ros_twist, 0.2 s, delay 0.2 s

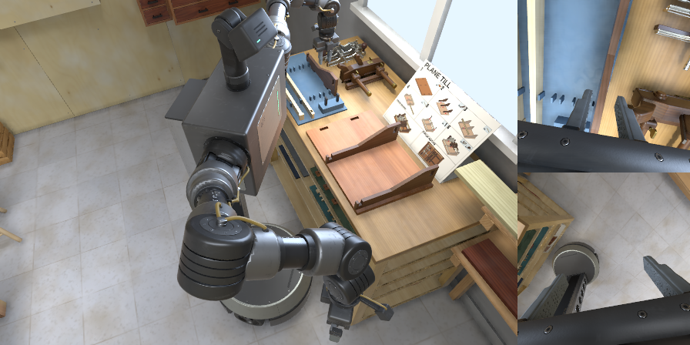R 419 -437 341, 0 0 -100, 0 -100 0, 110. L 157 773 147, 0 -1 -100, 79 61 0, 34. Base. Camera 393 -713 1216, -25 56 -79, 95 30 -9

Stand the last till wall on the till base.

right_twist: {linear: {x: 0.000, y: 0.000, z: 0.000}, angular: {x: 0.00, y: 0.00, z: 0.00}}
right_gripper: {position: 0.110}
left_twist: {linear: {x: 0.004, y: 0.003, z: -0.105}, angular: {x: 0.04, y: 0.01, z: -0.01}}
left_gripper: {position: 0.034}
cmd_vel: {linear: {x: 0.000, y: 0.000}, angular: {z: 0.00}}
